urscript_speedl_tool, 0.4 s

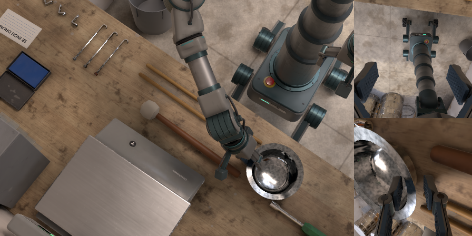R 215 1367 296, 44 87 -22, -78 50 39, 32. L 364 1031 415, 0 100 0, -85 0 52, 96. Camera 1403, 1 96 29, 100 -1 0

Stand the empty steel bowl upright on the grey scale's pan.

speedl(in_tool([0.001, 0.000, 0.007, 0.00, -0.01, 0.00]), a=5) # right
rq_move(255) # right
speedl(in_tool([0.000, 0.000, 0.000, 0.00, 0.00, 0.00]), a=5) # left
rq_move(0) # left
